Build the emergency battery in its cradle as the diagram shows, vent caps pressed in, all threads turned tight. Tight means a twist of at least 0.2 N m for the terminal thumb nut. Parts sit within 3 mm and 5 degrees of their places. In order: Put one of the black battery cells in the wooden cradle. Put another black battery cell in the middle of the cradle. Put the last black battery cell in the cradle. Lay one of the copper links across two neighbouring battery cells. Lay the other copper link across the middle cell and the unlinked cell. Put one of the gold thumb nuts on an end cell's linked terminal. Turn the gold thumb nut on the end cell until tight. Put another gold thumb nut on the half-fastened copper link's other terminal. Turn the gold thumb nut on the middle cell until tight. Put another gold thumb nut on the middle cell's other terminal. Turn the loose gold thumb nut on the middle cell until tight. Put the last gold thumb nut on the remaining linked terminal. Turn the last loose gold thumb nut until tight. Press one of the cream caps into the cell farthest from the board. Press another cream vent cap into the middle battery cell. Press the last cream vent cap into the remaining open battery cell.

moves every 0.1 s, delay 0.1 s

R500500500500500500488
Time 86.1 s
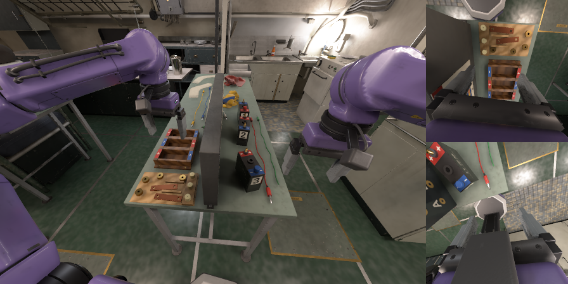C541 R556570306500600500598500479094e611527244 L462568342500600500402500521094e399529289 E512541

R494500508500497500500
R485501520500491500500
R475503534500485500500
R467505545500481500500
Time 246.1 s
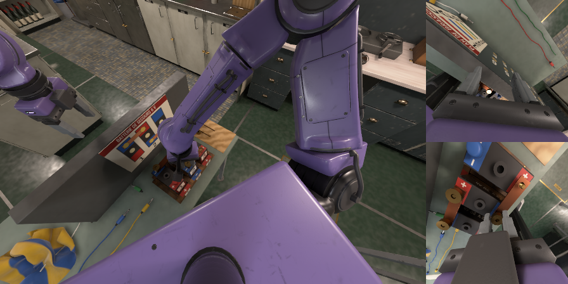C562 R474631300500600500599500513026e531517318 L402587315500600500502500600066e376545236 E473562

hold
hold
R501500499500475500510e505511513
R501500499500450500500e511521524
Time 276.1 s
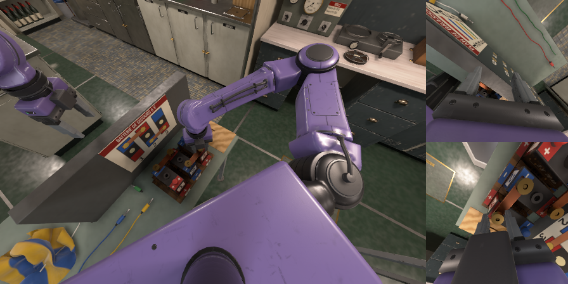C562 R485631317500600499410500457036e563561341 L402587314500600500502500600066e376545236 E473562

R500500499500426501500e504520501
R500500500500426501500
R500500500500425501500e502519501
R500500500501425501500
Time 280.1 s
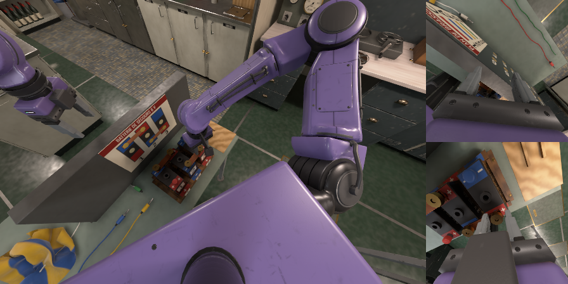C562 R485631316500600500563500578036e558540337 L402587315500600500502500600066e376545236 E473562

R500500500500426500500
R500500500501426500500e507523507
R500500500500426501500
R500500500500425501500e507522505
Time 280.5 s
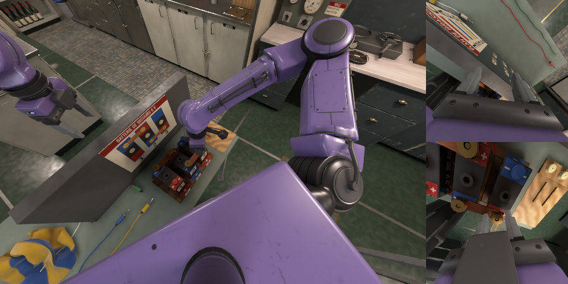C562 R485632316500600500490500599036e560546339 L402587315500600500502500600066e375545236 E473562

R500500500500425501500
R500500500500425500500e503520504
R500500500501426500500
R500500500501426500500e504521503
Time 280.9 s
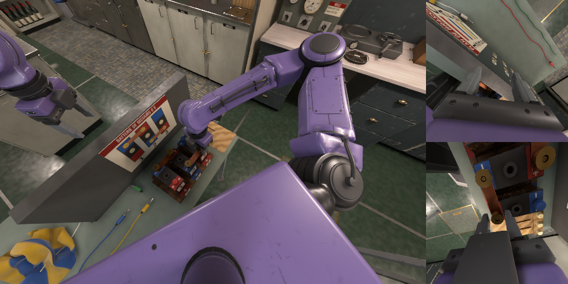C562 R485632317500600499410500544036e562555340 L402587315500600500502500600066e375545236 E473562

R500500500500425501500
R500501499500425501500e505519502
R500500500500425501500
R500500500500426501500e503518501
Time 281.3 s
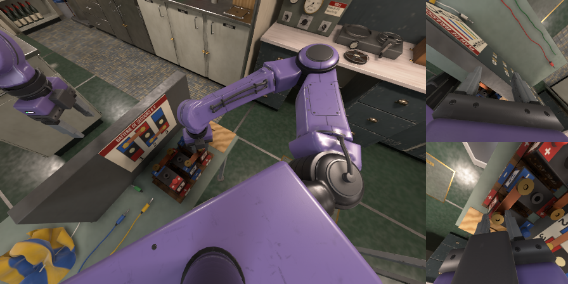C562 R485631317500600500406500467036e563560341 L402587315500600500502500600066e376545236 E473562

R500500500500426500500
R500500499500426500500e503520501
R500500500500429501500
R500500500500450501500
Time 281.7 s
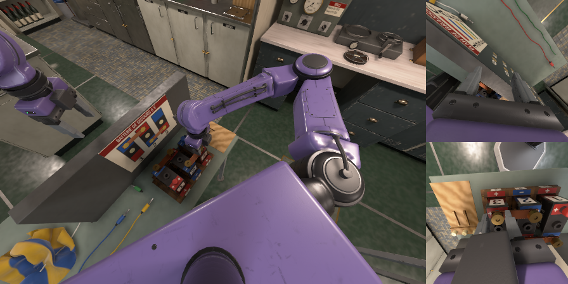C562 R485632316500600500477500403036e564567341 L402587315500600500502500600066e376545236 E473562

R500500500500474500476
hold
hold
hold
